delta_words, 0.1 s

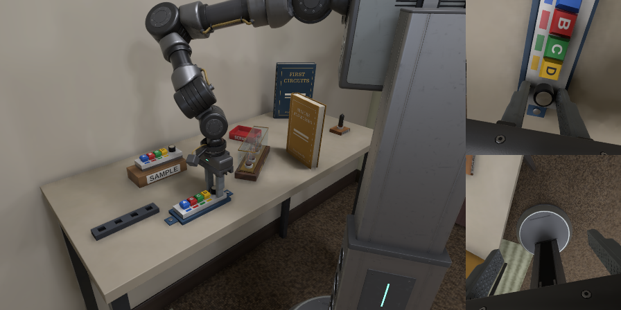R 600 258 1036, 0 100 0, 96 0 -28, 110. L -52 505 758, 0 100 0, -66 0 75, 34. Camera 541, 0 46 89, 100 0 0

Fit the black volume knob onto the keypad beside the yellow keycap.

R right 0 L up 2 close 1
